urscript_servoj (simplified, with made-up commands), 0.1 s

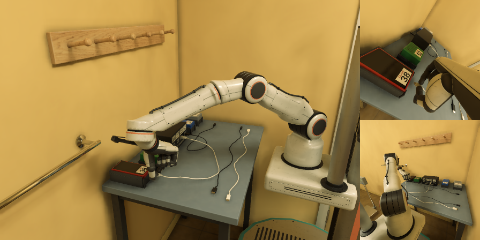R joints -48 52 56 -69 123 93, 560 392 38, -1 -2 -100, 7 -100 2, 0, tips 25 52 155, 26 80 157, 9 64 88, -14 61 79, -31 60 72. Torso joints 417. Base. Camera 70 1157 620, 42 -83 -36, -89 -45 -2
servoj([-0.8434, 0.9161, 0.9787, -1.2121, 2.1533, 1.6283])
rq_move(255)
set_thumb([0.025, 0.052, 0.155])
set_index([0.026, 0.080, 0.157])
set_middle([0.009, 0.064, 0.088])
set_ring([-0.014, 0.061, 0.079])
set_little([-0.031, 0.060, 0.072])
set_torso([0.417])
set_base([0.000, 0.000, 0.0000])

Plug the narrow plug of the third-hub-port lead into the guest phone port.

servoj([-0.8428, 0.9242, 0.9635, -1.2188, 2.1631, 1.6187])
set_thumb([0.026, 0.066, 0.147])
set_index([0.029, 0.065, 0.147])
set_middle([0.009, 0.063, 0.089])
set_ring([-0.015, 0.060, 0.079])
set_little([-0.031, 0.060, 0.073])
set_base([0.000, 0.000, 0.0001])
